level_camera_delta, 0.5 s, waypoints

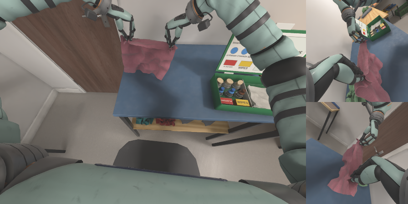R 71 269 413, -4 100 2, -90 -5 43, 0, tips 11 35 105, 18 38 104, 3 42 106. L -103 253 437, 4 100 2, -92 4 -39, 0, tips 12 -31 105, 18 -41 105, 4 -42 106. Base. Head 6 54. Camera 1339, -1 89 46, 100 1 0

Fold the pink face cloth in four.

R554470526503515505500t506531484i497482490m502489494 L548478522503491496500t505469484i498520489m500512493 B500500500
